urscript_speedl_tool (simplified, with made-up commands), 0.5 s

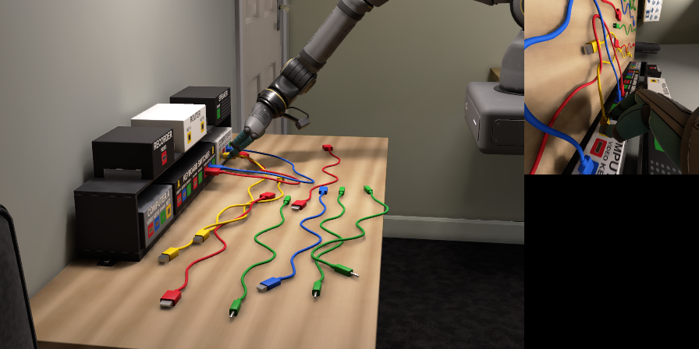R -65 364 1431, -67 73 12, -21 -2 -98, 2, tips 13 29 105, 14 49 106, 5 38 52. Base. Camera 1165, 0 28 96, 100 1 0

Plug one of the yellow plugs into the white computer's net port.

speedl(in_tool([-0.008, 0.001, 0.007, 0.00, 0.00, 0.00]), a=5)
rq_move(255)
set_thumb([0.000, 0.005, -0.006])
set_index([0.002, -0.006, -0.006])
set_middle([0.000, 0.000, 0.000])
set_base([0.000, 0.000, 0.000])
